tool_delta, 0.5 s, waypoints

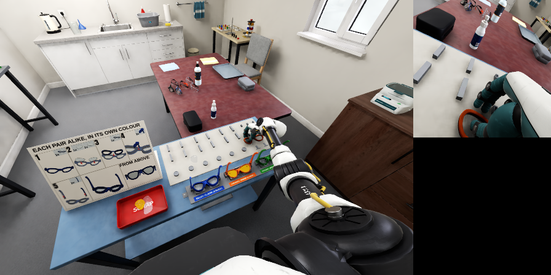R 243 691 637, -21 98 5, -26 -11 96, 18, tips 15 30 124, 24 63 125, 6 63 125, -10 40 66, -21 39 60. Base. Head -23 47. Camera 714, 0 73 68, 100 0 0

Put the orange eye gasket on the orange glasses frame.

R500500499501500500482t500510500i500490500m500490500r500500500 B500500500 E501500
